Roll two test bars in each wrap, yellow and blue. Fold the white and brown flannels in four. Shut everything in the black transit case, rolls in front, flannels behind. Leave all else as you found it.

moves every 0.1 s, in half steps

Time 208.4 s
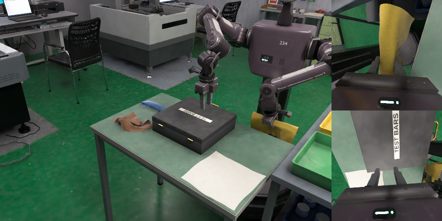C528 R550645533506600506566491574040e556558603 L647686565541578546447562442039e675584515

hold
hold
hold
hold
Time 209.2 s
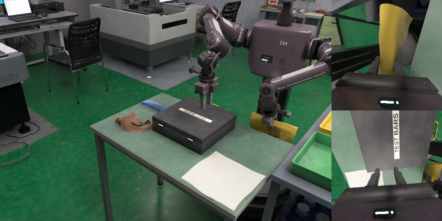C528 R550645533506600506566491574040e556558603 L646686564541579545447561441039e675584515

L490504489495500504500
L487506485495500504500
L484504484495500504500
L484502482495500504500
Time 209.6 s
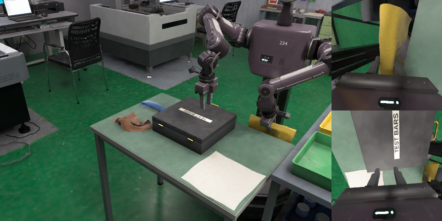C528 R550645533506600506566491574040e556558603 L642688561538582542445557439039e673584515

L483500480496500506500
L483498480496500506500
L483498480495500504500
L483498478493500504500e489490506
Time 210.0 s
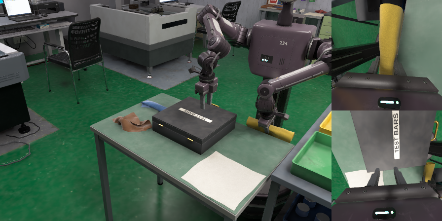C528 R550645533506600506566491574040e556558603 L638689556535585539443553437039e673583515

L482496476493500504500e491488505
L479496475494500506500e493492504
L479498475494500506500e491494505
L479498475494500506500e491494505
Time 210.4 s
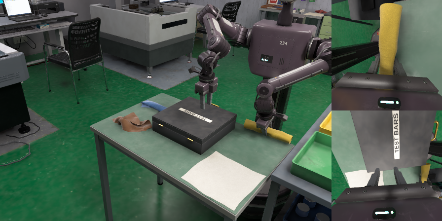C528 R550645533506600506566491574040e556558603 L634689551531588535441547434039e672581516

L479498475492500507500e493494504
L479498475492500507500e493492504
L479498473490500509500
L479500473489500510500
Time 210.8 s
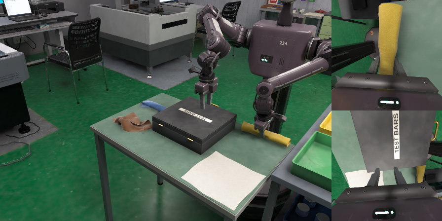C528 R550645533506600506566491574040e556558603 L629690545526592528438538431039e671579517

L479500473489500510500
L477500476489500510500
L480500477489500512500
L483500478489500510500
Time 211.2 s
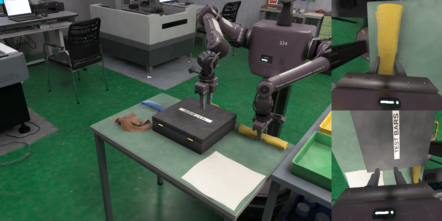C528 R550645533506600506566491574040e556558603 L624691539518596520436527428039e672579517

L483498478489500510500
L483498480487500513500
L484500482487500513500
L486500482487500511500
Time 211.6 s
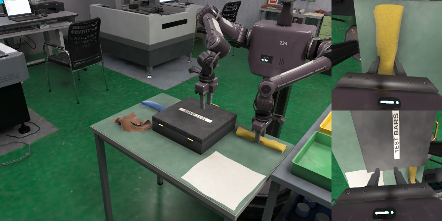C528 R550645533506600506566491574040e556558603 L620692534509599511434514426039e673578516

L486500483489500510500
L489498487489500510500
L493498492492500507500
L496498495495500504500
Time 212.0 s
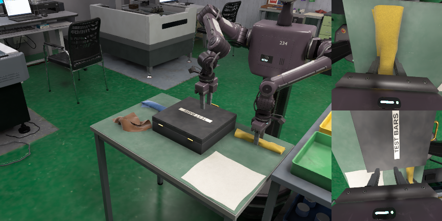C528 R550645533506600506566491574040e556558603 L618692532503600503433505426039e674578516

L497498497
hold
hold
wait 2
L503498501501500502504
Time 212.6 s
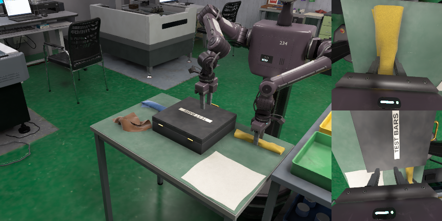C528 R550645533506600506566491574040e556558603 L618692531503600503433504426039e674578516

hold
L503500503500500500517
hold
hold
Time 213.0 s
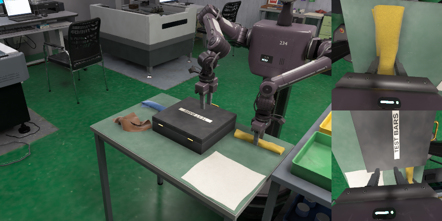C528 R550645533506600506566491574040e556558603 L618693531502600503433504426049e674578516

hold
hold
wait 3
R503498501 L500496500498500501500
R506500500 L500488500e497490503
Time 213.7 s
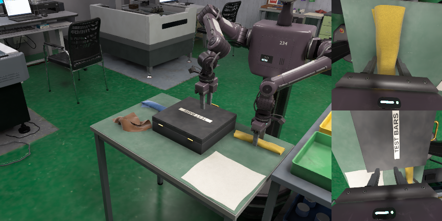C528 R550645533506600506566491574040e556558603 L618692531502600502433503426056e674578516

R511504496500500500504 L500478500e499482504
R515508493 L502470499499500503500
R518510492499500503507 L501464497497500503500
R522512489 L499460496
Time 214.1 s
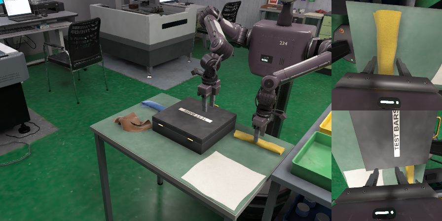C528 R554647531505600506566492574047e557559601 L617685531501600501433501426056e676573516

R525514488498500501500 L497460497498500501500
R527516485498500501500 L499466496498500501500
R527518485499500503503 L499474492
R525516486497502503500 L496480482
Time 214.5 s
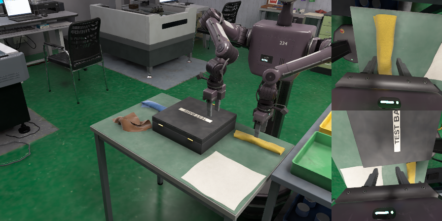C528 R559651527504600505567494574050e558561598 L617679529500600500433500426056e678570517

R526518483 L494482468
R528520483498500501500 L492484454
R530524482 L489486440500500500497e497494503
R533528479497500503500 L486486431e492498502
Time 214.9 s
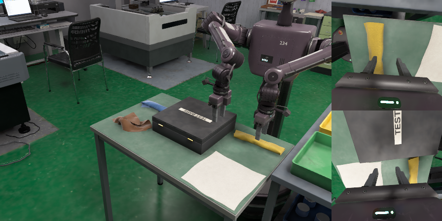C528 R565656523503600503567495574050e561564594 L614676517501600501433501426056e679568517

R537532478 L486486425e491510499
R538532475 L486488423e491518497
R536534476496500501500 L486488423e483520499
R535532478 L486488423498500501500e481522500
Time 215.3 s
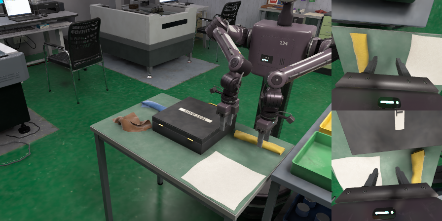C528 R573664517501600501567498574050e565569589 L611673500500600501433501426053e677570517

R532528481497500503500 L486490431498500501497e477524501
R528526483 L489492440e472520505
R521520487 L492494454
R515512493 L495496470
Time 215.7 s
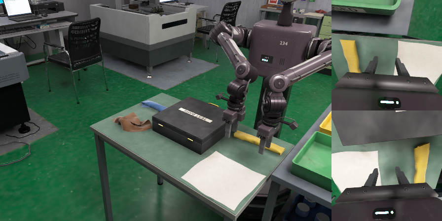C528 R578669513500600501567499574050e570574584 L609672488500600500433501426050e673574517

R508504498 L497496484
hold
hold
hold
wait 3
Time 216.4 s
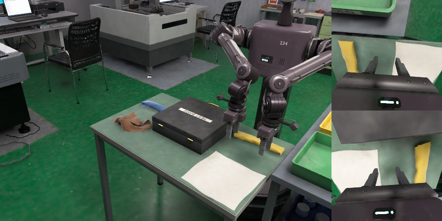C528 R579670512500600500567500574050e570574583 L608672486500600500433500426050e672574518

R497498505
hold
hold
hold
B502500500
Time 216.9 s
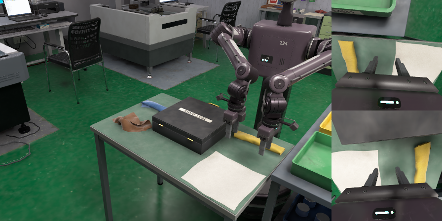C528 R579669512500600500567500574050e570574584 L608672486500600500433500426050e672574518

B508498500
B517496500
B526494500
R496504499 B533493500
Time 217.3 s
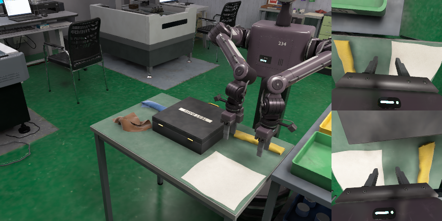C528 R574669508500600500567500574050e566575579 L604672481500600500433500426050e666575513

B538492500
B541492500
B541492500
B538492500
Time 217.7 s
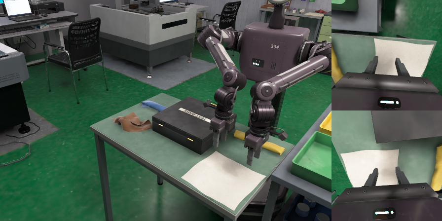C528 R561670495500600500567499574050e553574566 L591672468500600500433500426050e654574500

B534493500
B528494500
B521495500
B513497500
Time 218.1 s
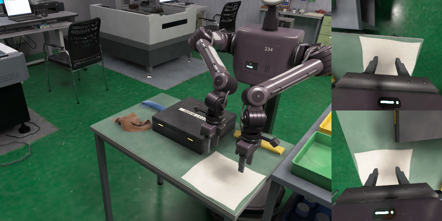C528 R552670486500600501567499574050e543574557 L581672459500600500433500426050e645574491

hold
hold
R503512503 L503510503 B500500500
R500528500500500500497 L500524500500500500497e486538496
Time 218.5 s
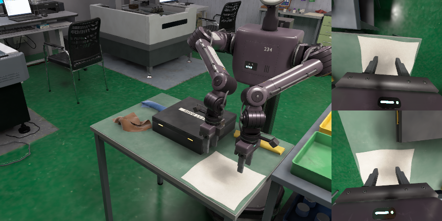C528 R551670485500600500567500574050e542575556 L581672459500600500433500426050e644575490

R496542495500500500500 L496538495
R498544492498500501496 L498540494
R501544497 L500538500
R503540501 L500534500498500501497
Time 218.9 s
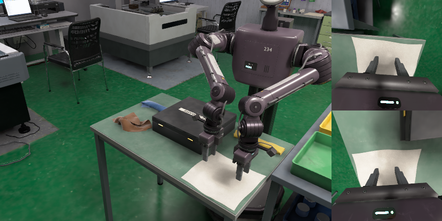C528 R551679483500600500567500574046e543581554 L580680457501600500433501426047e642582489

R500538500 L500534500
R499538498 L500534500
R500534500 L500530500
R501526502e508532493 L501524502
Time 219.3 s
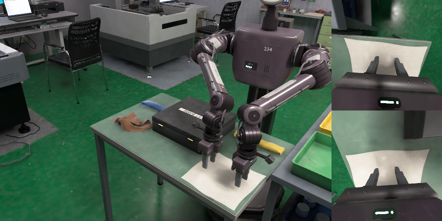C528 R551689482500600500567500574046e545587552 L580689457500600500433500426045e640587489

R499518504e508530498 L501516502
R499514504 L501512504e494524500
R499512504 L501512504
R501510504 L503512503
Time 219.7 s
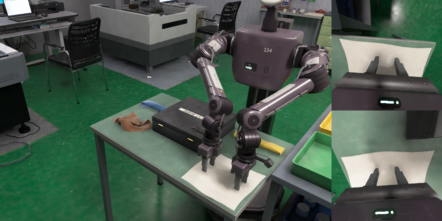C528 R551693483500600500567500574046e545592552 L580693457501600500433500426045e640591489

R501504502 L500504500
R501504504
L501500504
R499500504500500500497
hold
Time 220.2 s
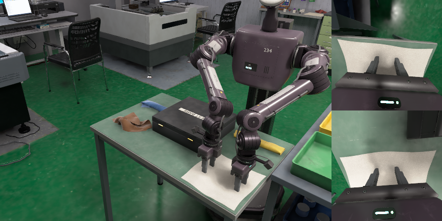C528 R551694482500600500567500574046e545593552 L580694456500600500433500426045e639591489

R499500504500500500508
hold
hold
hold
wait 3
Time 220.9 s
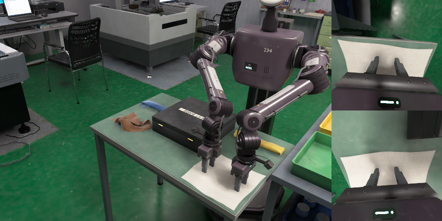C528 R551694482500600500567500574044e545593552 L580694456500600500433500426045e639591489

R501500504500500500495 L501498504501500502494
hold
hold
hold
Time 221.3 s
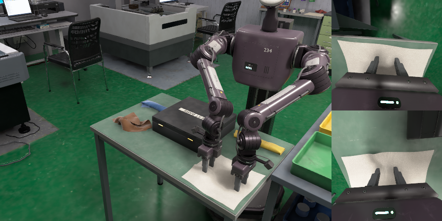C528 R551694482500600500567500574039e545593552 L580694457499600500433500426040e640591489

hold
hold
R501500504500500500496 L501498502499500498497
hold
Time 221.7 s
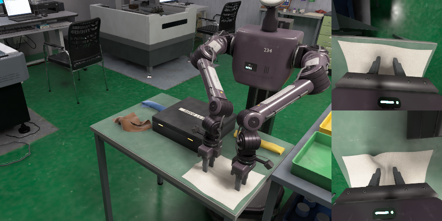C528 R551694482500600500567500574035e545593552 L580694456500600500433500426036e640591489

hold
hold
R499500504500500500496 L501500504500500500496
hold
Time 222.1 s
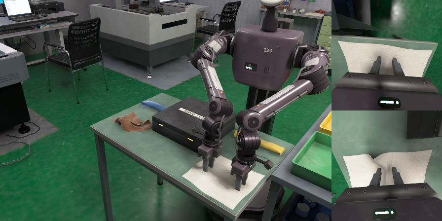C528 R551694483500600500567500574031e546593552 L580694456500600500433500426032e639592490

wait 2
R501500502500500500496 L501498502498500501495
hold
R501500504
hold
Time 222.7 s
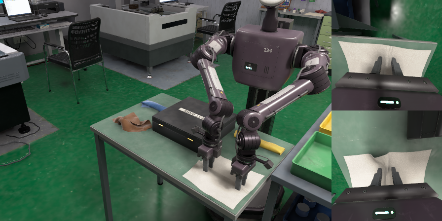C528 R551694482500600500567500574027e546593552 L580694456500600499433500426027e640591489

R501500504500500500496 L503498503500500500497
hold
hold
hold
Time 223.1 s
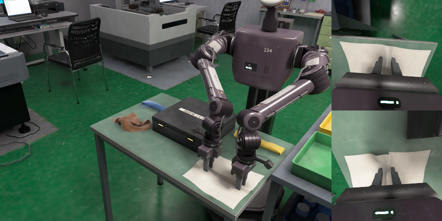C528 R551694482500600500567500574023e546593552 L580694457500600500433500426024e640591489

R501500504500500500496 L501498502500500500495
hold
hold
hold
R499500504498500501496 L501498502500500500496
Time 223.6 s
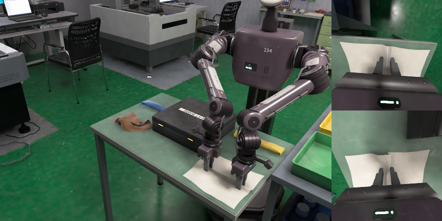C528 R551694482500600500567500574015e546593552 L580694456500600500433500426015e640591489

hold
R499500504500500500500
L501500504
R501500504500500500496 L501500504500500500497
